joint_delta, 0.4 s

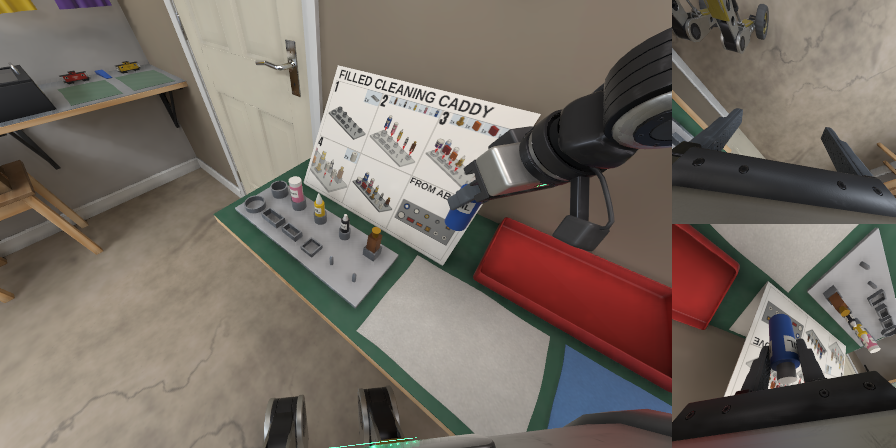R joints 99 76 -83 142 81 -83 57, 366 -235 178, 46 7 -88, -16 99 0, 35. L joints -62 82 90 122 102 -115 27, 273 419 205, 0 0 -100, 0 100 0, 110. Torso joints 345. Base. Head -5 48. Camera 119 -7 416, 67 -6 -74, -9 -100 0

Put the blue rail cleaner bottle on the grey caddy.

R509305467399487535493496 L502502502498502497500500 T498 B500500500
